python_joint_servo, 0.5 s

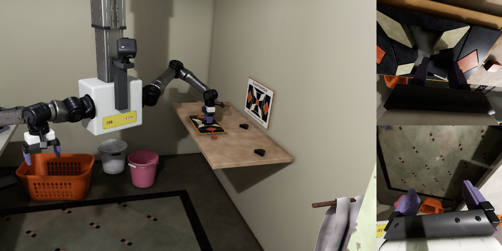R joints 154 84 -135 112 102 -106 27, 379 -492 1047, 0 0 -100, 0 -100 0, 94. L joints 63 126 -84 120 96 -69 57, 169 618 884, 0 0 -100, 89 -45 0, 44. Torso joints 223. Base. Camera 1489 -775 1636, -68 62 -39, 66 75 6
right.servo_j([2.691, 1.468, -2.358, 1.946, 1.783, -1.843, 0.463])
right.gripper.move(0.094)
left.servo_j([1.097, 2.193, -1.458, 2.096, 1.677, -1.198, 0.996])
left.gripper.move(0.044)
torso.move(0.223)
base.move(0.000, 0.000, 0.000)

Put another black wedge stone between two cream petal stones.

left.servo_j([1.093, 2.184, -1.490, 2.093, 1.659, -1.166, 1.004])
left.gripper.move(0.035)
